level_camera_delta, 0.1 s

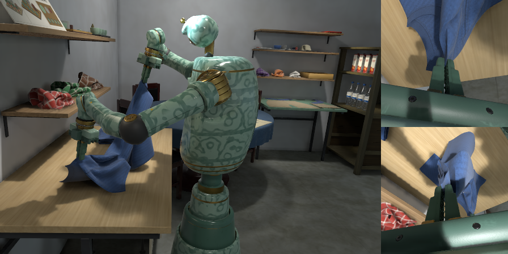R -218 157 1421, -26 97 -1, 84 22 -51, 4. L -403 419 1048, -18 98 0, 86 15 -49, 4. Base. Camera 1397, 1 26 97, 100 -5 0

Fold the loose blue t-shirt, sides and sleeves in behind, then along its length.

R490496512501495505496 L503475492500496503496 B500500500
